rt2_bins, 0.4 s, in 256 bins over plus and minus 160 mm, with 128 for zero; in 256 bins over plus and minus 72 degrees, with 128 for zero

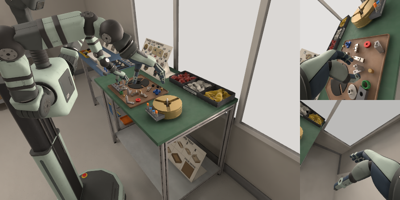R 525 -249 458, 0 0 -100, 100 0 0, 81, tips 13 -10 103, 18 89 104, 3 89 105, -11 90 102. L 341 413 113, 0 0 -100, -100 1 0, 40, tips 12 -13 104, 20 -65 105, 5 -66 105, -8 -34 56. Base. Camera 516 -851 762, 1 84 -54, 100 -6 -7

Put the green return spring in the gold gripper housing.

0 128 129 128 128 128 128 0 128 128 128 128 128 128 128 128 128 128 128 128 112 155 90 128 128 128 128 128 128 128 128 128 128 128 128 128 128 128 128 128 128 128
